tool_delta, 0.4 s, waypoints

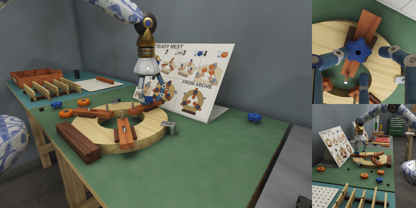R -32 201 599, 0 100 1, 61 0 -79, 57, tips 0 -36 147, 32 18 147, -32 18 147. Base. Camera 279, 0 35 94, 100 1 0

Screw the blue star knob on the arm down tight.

R522490503500500501493t500504499i494497498m506497498 B501500500
